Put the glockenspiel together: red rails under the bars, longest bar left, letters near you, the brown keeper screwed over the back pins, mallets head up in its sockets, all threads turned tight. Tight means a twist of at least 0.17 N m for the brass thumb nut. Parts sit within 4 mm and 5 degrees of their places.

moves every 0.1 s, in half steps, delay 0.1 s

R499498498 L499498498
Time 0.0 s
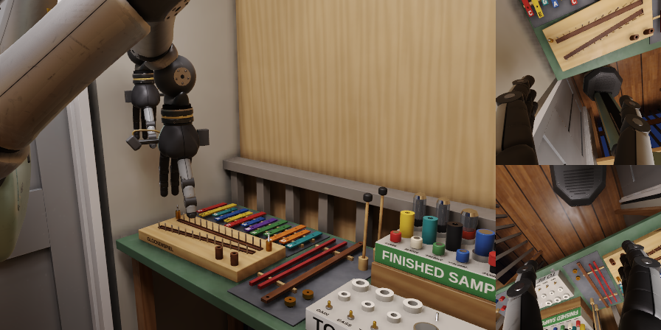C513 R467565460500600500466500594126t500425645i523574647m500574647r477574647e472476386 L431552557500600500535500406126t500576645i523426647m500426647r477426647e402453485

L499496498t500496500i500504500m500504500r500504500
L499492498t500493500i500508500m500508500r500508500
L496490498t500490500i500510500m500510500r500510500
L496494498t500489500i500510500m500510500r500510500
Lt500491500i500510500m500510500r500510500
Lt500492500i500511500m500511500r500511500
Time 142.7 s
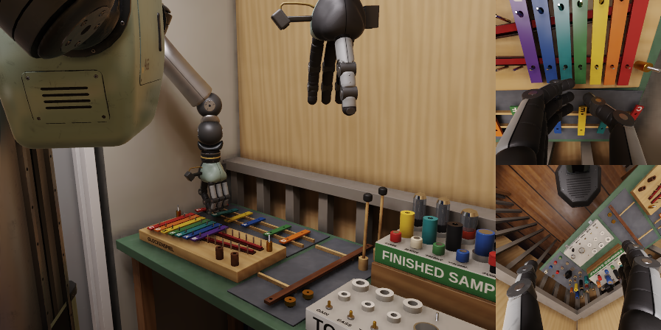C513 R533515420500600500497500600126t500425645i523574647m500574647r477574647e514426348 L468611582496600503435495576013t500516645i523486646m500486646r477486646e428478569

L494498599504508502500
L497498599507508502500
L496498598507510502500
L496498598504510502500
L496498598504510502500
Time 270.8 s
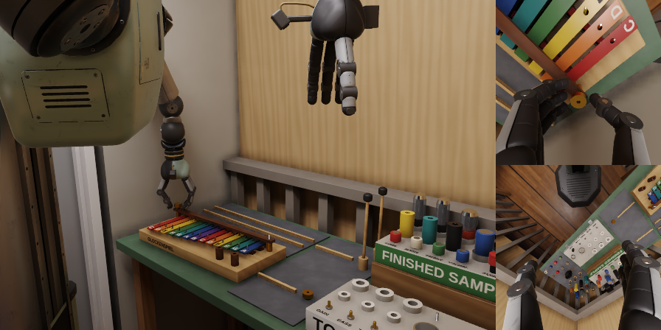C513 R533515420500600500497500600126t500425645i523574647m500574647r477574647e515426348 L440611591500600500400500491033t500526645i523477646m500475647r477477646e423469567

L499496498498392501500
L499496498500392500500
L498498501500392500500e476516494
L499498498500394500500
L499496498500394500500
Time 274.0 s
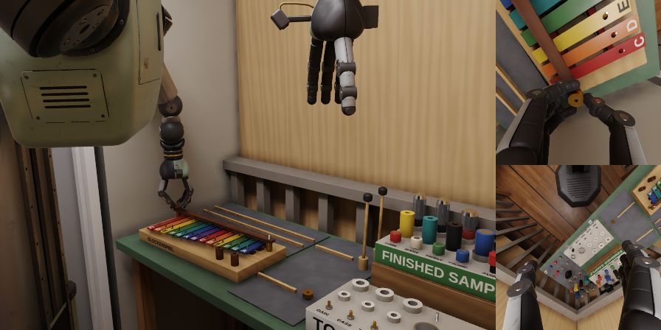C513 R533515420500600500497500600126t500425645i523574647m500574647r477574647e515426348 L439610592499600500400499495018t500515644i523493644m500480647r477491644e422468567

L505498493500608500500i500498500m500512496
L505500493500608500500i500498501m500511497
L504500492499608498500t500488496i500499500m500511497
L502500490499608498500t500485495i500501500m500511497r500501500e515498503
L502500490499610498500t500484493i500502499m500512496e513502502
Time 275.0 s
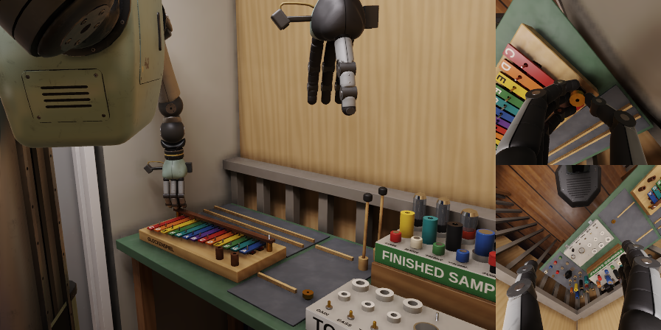C513 R533515420500600500497500600126t500425645i523574647m500574647r477574647e515426348 L440610593499600501508499600018t500517644i523492644m500481647r477491644e430466568

hold
Lt500493498m500505499
L502500487t500499500i500501500m500500501r500501500
L502500487497500500500t500500499i500500501m500499500r500501500
L504502489t500500499i500499500r500499500
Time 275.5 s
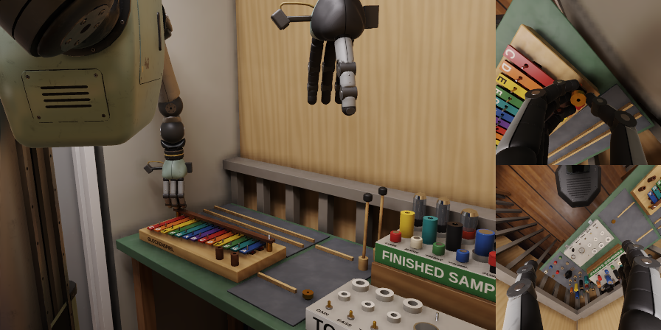C513 R533515420500600500497500600126t500425645i523574647m500574647r477574647e515426348 L440610592499600501508499600020t500520645i523492644m500481647r477491644e430466568

L504502492497476500500t500499499m500498500r500498500
L502500493497434500500i500498500m500498500
L500500494500404500500t500501500i500494501m500495500r500494501
L499500496498392501500t500504500i500488502m500494500r500490502
L498498494498392501500t500504499i500488502r500489502e479508497
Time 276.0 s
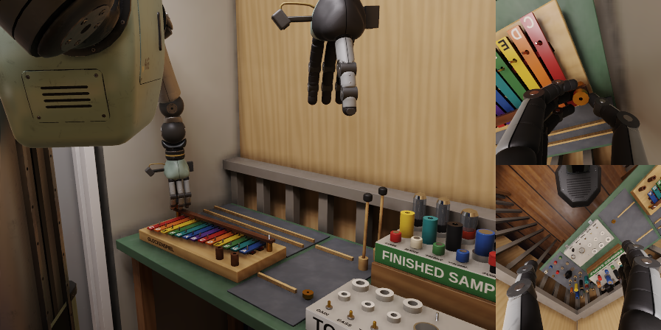C513 R533515420500600500497500600126t500425645i523574647m500574647r477574647e515426348 L441610592499600500457499590027t500524645i523488645m500479647r477487645e429467568

L497498497498392501500t500504499i500491501
L499498498500392500500i500495501m500498500r500495501
L497498500500394500500t500501500i500497501m500500499
L500498500498394501500t500498500
L500498500498392501500m500501500r500499500e478512495
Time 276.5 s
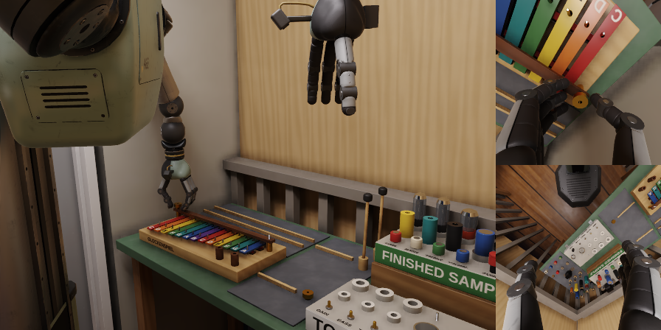C513 R533515420500600500497500600126t500425645i523574647m500574647r477574647e515426348 L441611591500600500401500511035t500528645i523477647m500475646r477477647e424468567

L499498498500394500500
L499496498500392500500
L497496500498394501500m500501500
L497498500498396501500e476516494
L500498500500394500500
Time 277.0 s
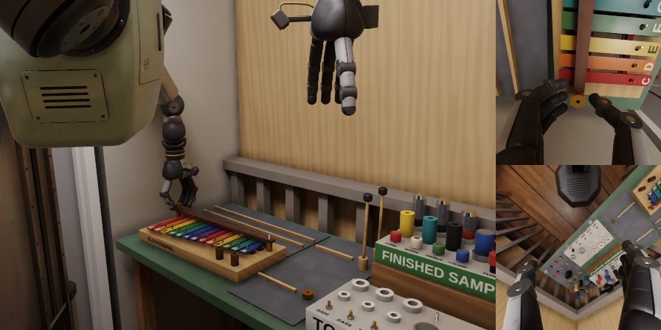C513 R533515420500600500497500600126t500425645i523574647m500574647r477574647e515426348 L441611591499600500438499422032t500526645i523477647m500476647r477476647e418471566

L500496500500392500500
L497498497500418500500
L497498497500462500500
hold
L499498498500500500500
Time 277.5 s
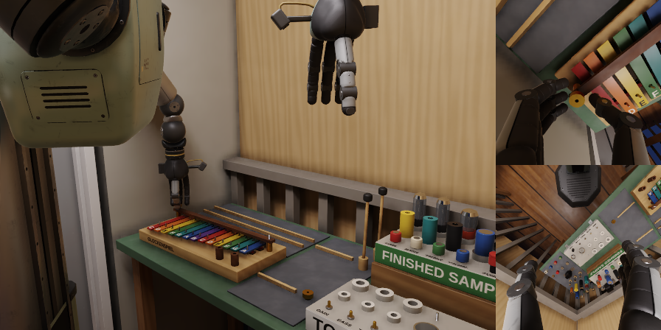C513 R533515420500600500497500600126t500425645i523574647m500574647r477574647e515426348 L441611591499600500502500400032t500526645i523477647m500476647r477476647e412474564

hold
L496498498
L492496499503500500500
L492496499
hold
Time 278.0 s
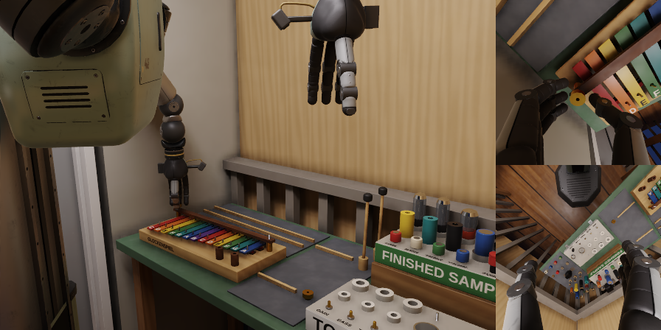C513 R533515420500600500497500600126t500425645i523574647m500574647r477574647e515426348 L440610591499600501502501400032t500526645i523477647m500476647r477476647e412474564

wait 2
Lt500497500i500504500m500504500r500503500
Lt500494500i500506500m500507500r500505500
Lt500491500m500505500
Lt500496501i500506500m500505500r500505500
L497498497t500496500i500505500m500501500r500505500
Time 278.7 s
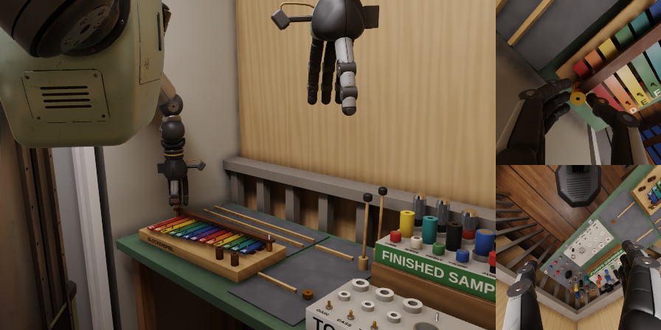C513 R533515420500600500497500600126t500425645i523574647m500574647r477574647e515426348 L440610591499600501502501400022t500520645i523482647m500480647r477481647e412474564

Lt500501500r500505500
Lt500492497i500503498m500505498r500503499
Lt500484494i500507497m500510497r500506498
Lt500479490i500509496m500513495r500508496
Lt500481491r500506497
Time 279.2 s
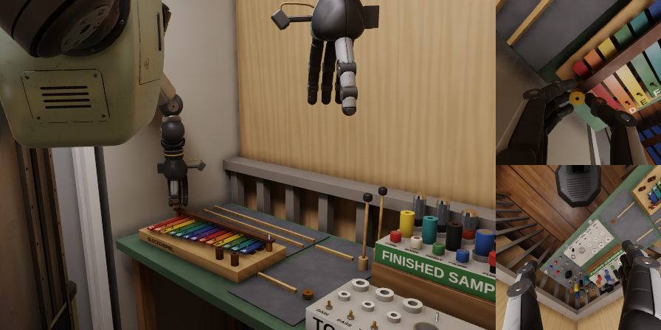C513 R533515420500600500497500600126t500425645i523574647m500574647r477574647e515426348 L440610591499600501502501400019t500517644i523489645m500480647r477487645e412474564

L498498501500524500500t500482492m500515495r500504498
L497498503501568502500t500484494
L498498501503598500500t500485494r500501500
L498498501502606499500e522490508
L500498500500610500500t500487495i500499501r500499501
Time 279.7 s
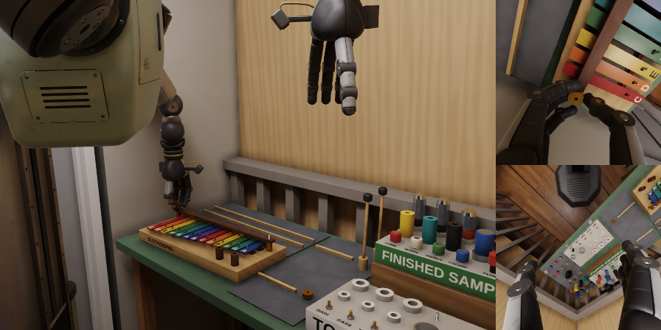C513 R533515420500600500497500600126t500425645i523574647m500574647r477574647e515426348 L439610591499600501452501412018t500515644i523495643m500479647r477493643e415472565

L500498500500610500500t500488495m500515495
L500498497500608500500t500489496i500498501m500515496r500498501
L502500496500608500500t500490496m500514496
L500500494500606500500i500498501r500498501
L502500493500608500500t500491496m500513496
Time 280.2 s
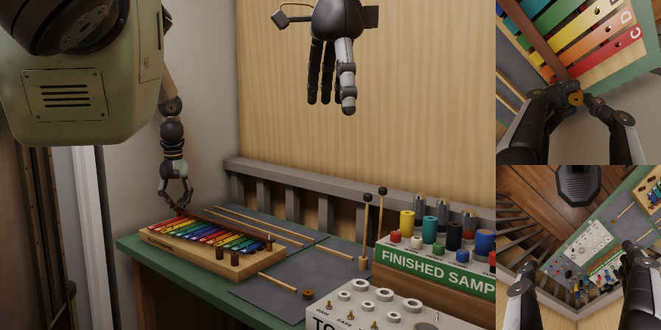C513 R533515420500600500497500600126t500425645i523574647m500574647r477574647e515426348 L439610592499600501400499495019t500516644i523493644m500479647r477491644e422468567

L501500492500610500500e519498504
L499500490500610500500r500499500
L498500488500608500500m500512497
L498500488500608500500
L497500487498608501500t500488496
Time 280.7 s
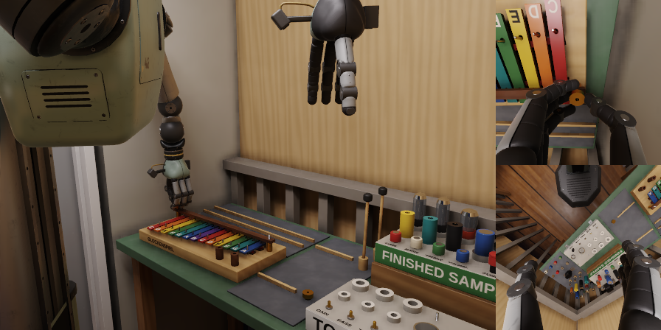C513 R533515420500600500497500600126t500425645i523574647m500574647r477574647e515426348 L440610593500600502452498588019t500518644i523492644m500481647r477490644e428466568

L495500488498608501500t500486495i500501500r500501500
L495500488500584500500e510502502
L495500488500538500500e501506502
L494500490498510501500
Lt500486495i500499500m500509497
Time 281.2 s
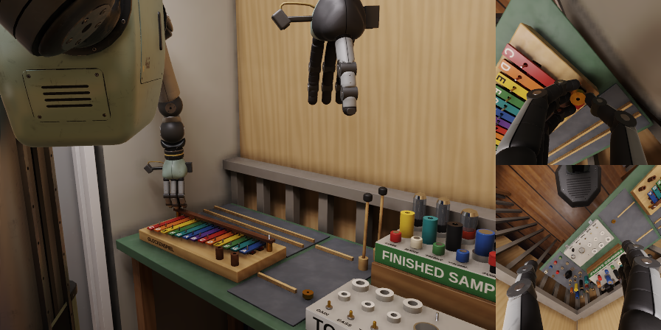C513 R533515420500600500497500600126t500425645i523574647m500574647r477574647e515426348 L440610593500600501509499600019t500518645i523493644m500482647r477490644e430466568

Lt500487495r500499500
Lt500493498m500505499
L495502488t500499500i500501500m500501500r500501500
Lt500501500i500501500m500499500r500499500
Li500499500
L496502493498476501500t500499499i500498500m500498500r500498500
L498500494498434501500t500499499m500498500r500498500
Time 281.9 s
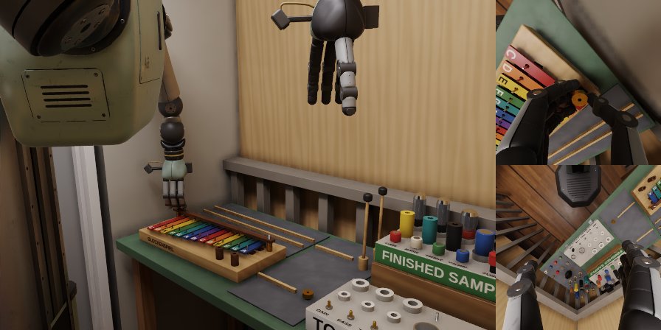C513 R533515420500600500497500600126t500425645i523574647m500574647r477574647e515426348 L440610592499600501507499600023t500522646i523492644m500481647r477489644e430466568

L499500496498406501500t500502499i500494500m500495500r500494500
L496498495500396500500t500505499i500487501m500494500r500490501
L495496497500396500500i500487502r500490502e479508497
L501496502500396500500i500490502r500492502
L508496504502398499500t500499500m500498499
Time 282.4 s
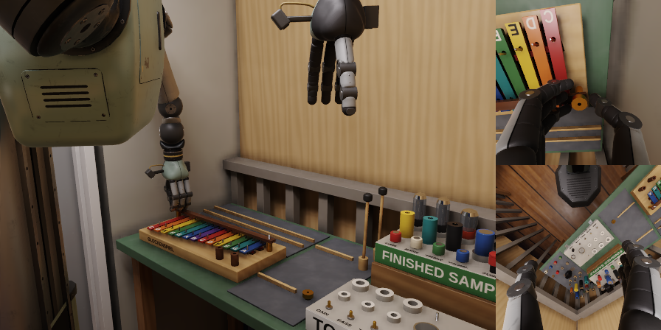C513 R533515420500600500497500600126t500425645i523574647m500574647r477574647e515426348 L439611591498600500434498576033t500526645i523482645m500475647r477481645e427467568

L512496511503396497500t500499500r500497501
L506500508500396500500m500499500
L500500503500396500500i500499500m500502500e478510495
L496496498500398500500
L495496497500398500500
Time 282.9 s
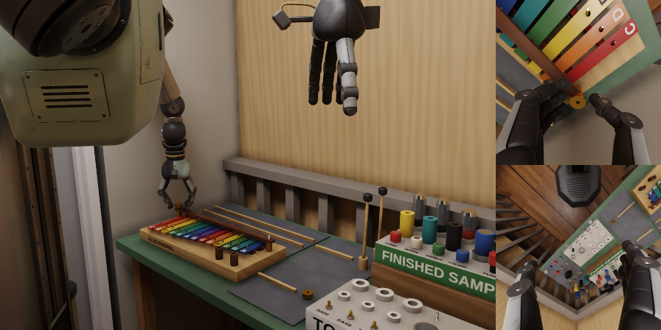C513 R534515420500600500497500600126t500425645i523574647m500574647r477574647e515426348 L441611592499600500401499489034t500526645i523478646m500474646r477476647e422469567

L496496498500396500500
L499498498500396500500e476512494
L499498498500396500500
L500498500500398500500
L499498498500420500500
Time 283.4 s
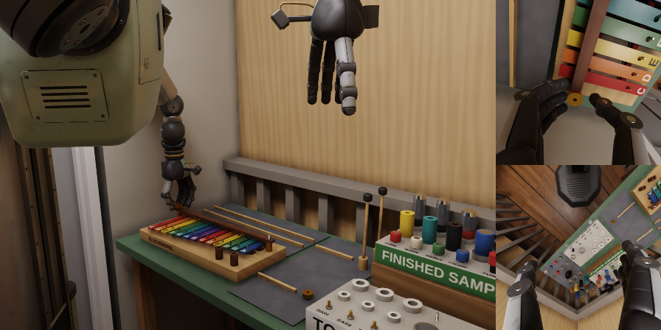C513 R533515420500600500497500600126t500425645i523574647m500574647r477574647e515426348 L440611591499600500453500412033t500526645i523477646m500476646r477476647e416472565

L497498497500464500500
L497496497500490500500
hold
hold
Lt500497500i500503500m500503500r500503500
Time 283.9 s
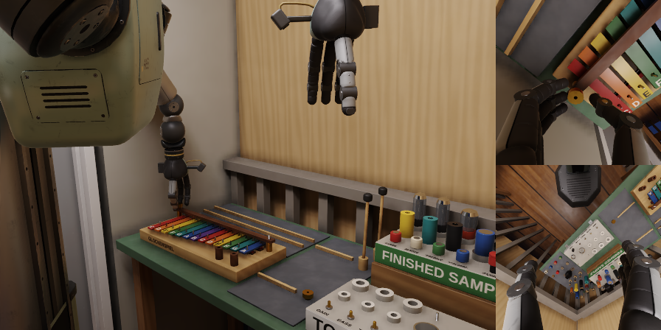C513 R533515420500600500497500600126t500425645i523574647m500574647r477574647e515426348 L440610591499600500488500401033t500526645i523476646m500476646r477476647e414473565

Lt500496500i500504500m500504500r500505500
Lt500496500i500504500m500504500r500505500
Lt500496500i500504500m500499500r500505500
Lt500496500i500504500m500499500r500505500
Lt500496500i500504500r500505500
Lt500496500i500504500r500505500
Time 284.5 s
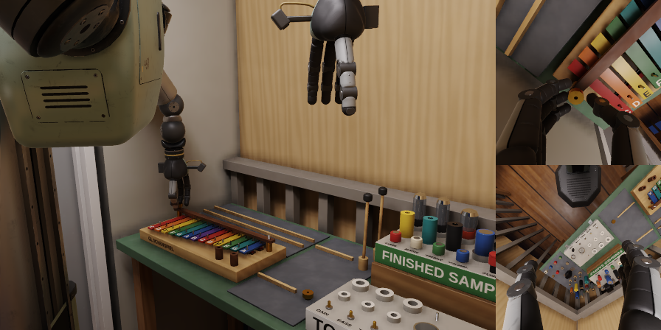C513 R533515420500600500497500600126t500425645i523574647m500574647r477574647e515426348 L440611591499600500488500401026t500521645i523482646m500477647r477483647e414473565

Lt500496500i500504500r500505500
Lt500496500i500504500r500505500
Lt500496500i500504500r500505500
Lt500501500i500505500r500505500
Li500505500r500505500
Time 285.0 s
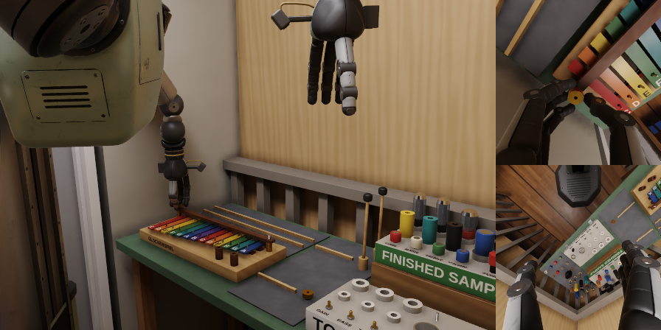C513 R533515420500600500497500600126t500425645i523574647m500574647r477574647e515426348 L440611591499600500488500401022t500517645i523487646m500477647r477489647e414473565

Li500505500r500505500
Li500505500
Lt500499500i500500499m500501500r500501500
Lt500491497i500503498m500505499r500504498
Lt500499500i500501500m500502500r500501500
Lt500499500i500499501r500501500
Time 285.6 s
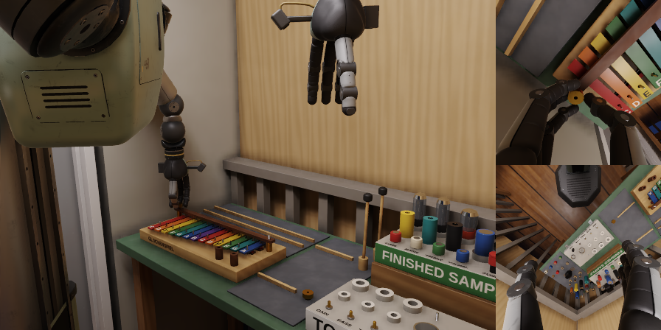C513 R533515420500600500497500600126t500425645i523574647m500574647r477574647e515426348 L440611591499600500488500401021t500516644i523494645m500477647r477496646e414473565

Lt500492497i500502499m500506498r500504498
Lt500484493i500507497m500510497r500508496
Lt500481491i500509496m500512496r500509495
hold
L499498498502512499500m500514496r500504498
L497498497502532499500t500484493r500502500e504502502
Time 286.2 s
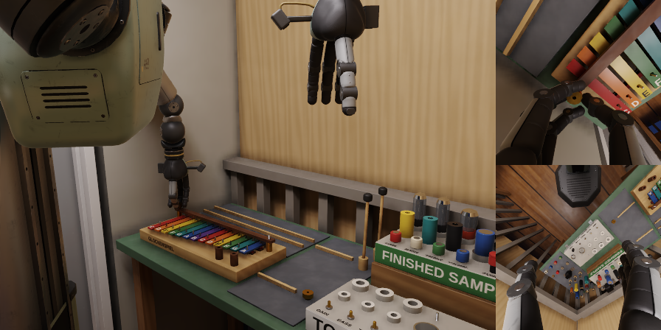C513 R533515420500600500497500600126t500425645i523574647m500574647r477574647e515426348 L440611591499600500485500401018t500512643i523502642m500476647r477506641e414473565

L497498497500546500500t500485493
L497498497500548500500i500501500m500517495r500501500
L499498498500550500500
L499498496500550500500m500518495r500501500
L499498496500550500500
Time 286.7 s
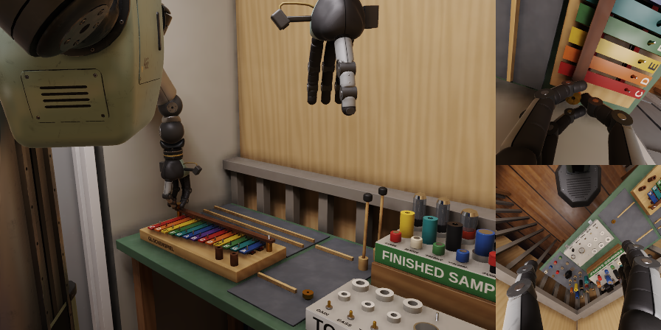C513 R533515420500600500497500600126t500425645i523574647m500574647r477574647e515426348 L439611591499600501447500415018t500511643i523503642m500475647r477507642e416471565

L499498496500548500500
L499498496499548498500
L500498494497550500500
L500498494498550501500
L502498493500550500500
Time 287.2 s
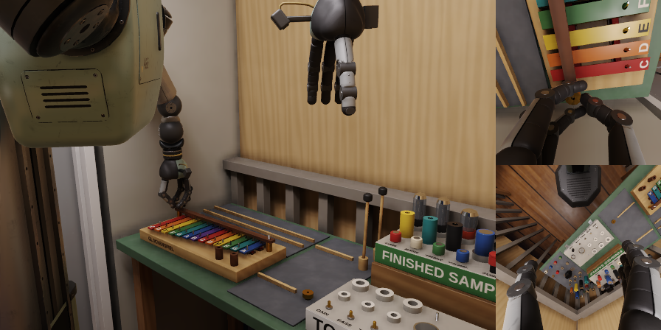C513 R533515420500600500497500600126t500425645i523574647m500574647r477574647e515426348 L439611592499600501414499448018t500511643i523504642m500475647r477508642e419469566

L502498493500550500500
L501500492500550500500
L501500492497550500500e507500502
L501498492497550500500t500487494i500501500m500519494r500501500
L502500490498550501500
